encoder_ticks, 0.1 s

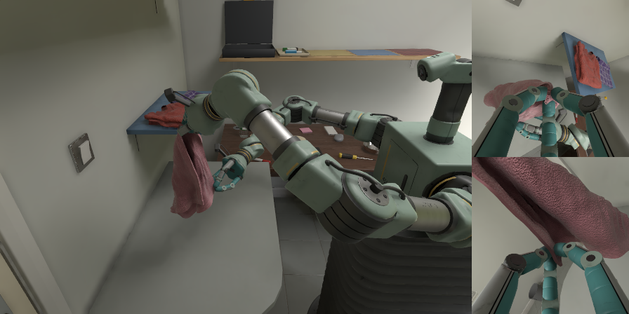R joints 97 36 -113 94 -113 -17 24, 636 -1 1056, 45 89 -11, 12 -18 -98, 1, tips 0 -5 148, 12 7 148, -6 3 149. L joints 110 26 -75 67 -101 71 -31, 695 55 1279, 59 -61 -53, 24 -50 83, 4, tips 0 10 148, 9 -4 148, -7 -7 147. Torso joints 321. Base. Camera 521 699 1543, 7 -88 -48, -100 -7 -2
3153,2461,765,3113,763,1851,2316,1,0,-5,148,12,7,148,-6,3,149,3299,2343,1199,2806,902,2860,1699,4,0,10,148,9,-4,148,-7,-7,147,321,0,0,2048

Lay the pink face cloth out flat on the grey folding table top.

3162,2476,770,3123,735,1894,2242,17,0,13,137,-12,-7,132,19,-11,131,3288,2360,1201,2821,903,2855,1696,12,0,-10,137,-14,8,132,13,8,132,321,0,0,2048
